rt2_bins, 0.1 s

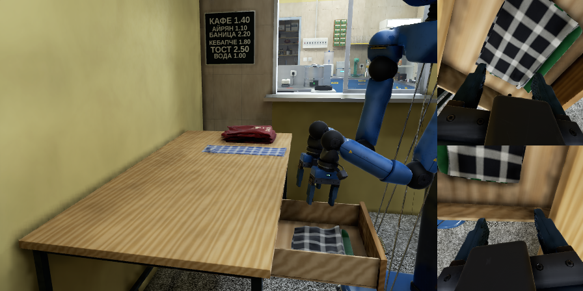R 474 -68 847, 16 4 -99, 98 -13 16, 72. L 508 102 848, 13 -3 -99, -99 9 -13, 72. Base. Camera 1085 1190 1359, -18 -95 -25, -98 19 -2

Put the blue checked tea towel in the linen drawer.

0 140 122 130 127 129 136 59 132 117 130 128 129 132 59 128 128 128
